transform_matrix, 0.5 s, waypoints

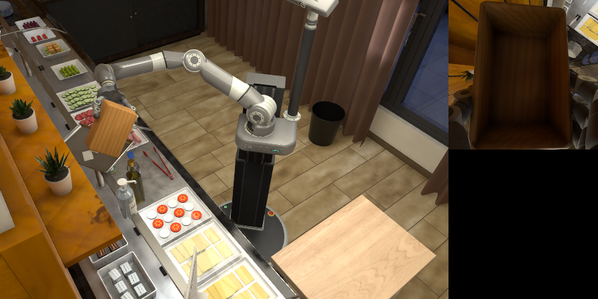R 387 -585 1491, 89 44 -14, -43 69 -58, 125, tips 0 -77 177, 30 71 178, 0 71 178, -30 75 179. Camera 1512 -1 2512, -71 -8 -70, -15 99 4
matrix: 0.162 -0.432 0.887 0.387 -0.579 0.687 0.440 -0.585 -0.799 -0.584 -0.139 1.491; gripper: 0.125; thumb: 0.000 -0.077 0.177; index: 0.030 0.071 0.178; middle: 0.000 0.071 0.178; ring: -0.030 0.075 0.179

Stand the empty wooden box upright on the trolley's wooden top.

matrix: 0.157 -0.733 0.662 0.442 -0.834 0.260 0.486 -0.432 -0.529 -0.629 -0.570 1.492; gripper: 0.110; thumb: 0.000 -0.055 0.179; index: 0.030 0.055 0.180; middle: 0.000 0.055 0.180; ring: -0.030 0.069 0.181
